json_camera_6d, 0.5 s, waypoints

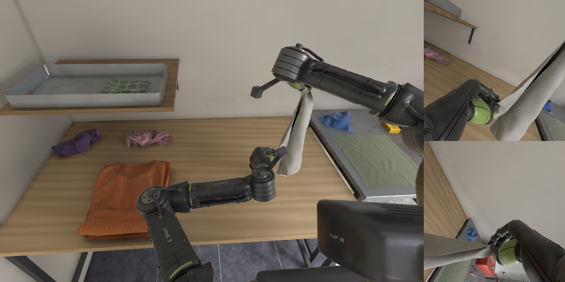R 285 -153 685, 67 44 60, -5 -77 63, 0, tips 16 48 121, 23 57 126, 4 54 124, -12 50 122, -27 52 109. L 222 54 793, 72 2 69, 56 57 -60, 0, tips 17 -47 121, 24 -55 126, 4 -53 124, -13 -49 122, -28 -51 109. Base. Camera 777, 1 -76 -65
{"right": {"position": [0.285, -0.153, 0.685], "rotation": [-0.744, 0.451, 0.493, -0.052, -0.775, 0.630], "gripper": 0.000, "thumb": [0.016, 0.048, 0.121], "index": [0.023, 0.057, 0.126], "middle": [0.004, 0.054, 0.124], "ring": [-0.012, 0.050, 0.122], "little": [-0.027, 0.052, 0.109]}, "left": {"position": [0.222, 0.054, 0.793], "rotation": [0.405, -0.825, -0.395, 0.562, 0.565, -0.604], "gripper": 0.000, "thumb": [0.017, -0.047, 0.121], "index": [0.024, -0.055, 0.126], "middle": [0.004, -0.053, 0.124], "ring": [-0.013, -0.049, 0.122], "little": [-0.028, -0.051, 0.109]}, "base": [0.000, 0.000, 0.000]}

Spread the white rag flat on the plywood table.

{"right": {"position": [0.301, -0.158, 0.728], "rotation": [-0.833, 0.361, 0.419, -0.056, -0.808, 0.586], "gripper": 0.000, "thumb": [0.018, 0.069, 0.110], "index": [0.020, 0.040, 0.118], "middle": [0.005, 0.047, 0.121], "ring": [-0.012, 0.050, 0.122], "little": [-0.027, 0.052, 0.109]}, "left": {"position": [0.163, 0.014, 0.812], "rotation": [0.583, -0.694, -0.423, 0.396, 0.697, -0.598], "gripper": 0.000, "thumb": [0.018, -0.068, 0.110], "index": [0.020, -0.038, 0.118], "middle": [0.005, -0.048, 0.122], "ring": [-0.013, -0.049, 0.122], "little": [-0.028, -0.051, 0.109]}, "base": [0.000, 0.000, 0.000]}
